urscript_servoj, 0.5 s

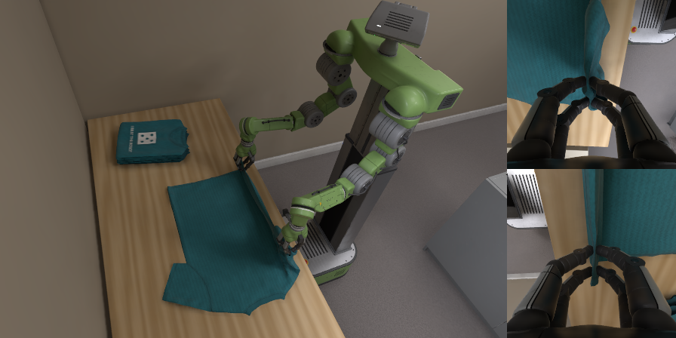R joints 0 -33 78 52 39 -116 39, 453 -196 877, 4 0 -100, 100 0 4, 0, tips 19 -3 147, 18 13 147, -18 12 147, -18 -3 145. L joints 16 -25 79 53 50 -134 33, 459 306 939, 2 0 -100, -100 0 -2, 0, tips 19 2 147, 18 -14 147, -18 -6 148, -18 6 145. Torso joints 774. Base. Camera 925 829 2100, -31 -60 -74, -92 37 8
servoj([-0.0006, -0.5706, 1.3543, 0.9157, 0.6828, -2.0315, 0.6842]) # right
rq_move(254) # right
set_thumb([0.019, -0.003, 0.147]) # right
set_index([0.018, 0.013, 0.147]) # right
set_middle([-0.018, 0.012, 0.147]) # right
set_ring([-0.018, -0.003, 0.145]) # right
servoj([0.2850, -0.4402, 1.3745, 0.9304, 0.8717, -2.3344, 0.5768]) # left
rq_move(255) # left
set_thumb([0.019, 0.002, 0.147]) # left
set_index([0.018, -0.014, 0.147]) # left
set_middle([-0.018, -0.006, 0.148]) # left
set_ring([-0.018, 0.006, 0.145]) # left
set_torso([0.774])
set_base([0.000, 0.000, 0.0000])

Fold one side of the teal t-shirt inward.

servoj([-0.0025, -0.5270, 1.2854, 0.9177, 0.6244, -1.9317, 0.6327]) # right
rq_move(255) # right
set_thumb([0.019, 0.025, 0.130]) # right
set_index([0.018, -0.026, 0.123]) # right
set_middle([-0.018, -0.026, 0.123]) # right
set_ring([-0.018, 0.030, 0.122]) # right
servoj([0.2757, -0.3199, 1.2009, 0.9250, 0.7623, -2.1318, 0.4595]) # left
set_thumb([0.018, -0.024, 0.129]) # left
set_index([0.018, 0.025, 0.123]) # left
set_middle([-0.018, 0.033, 0.120]) # left
set_ring([-0.018, -0.027, 0.123]) # left
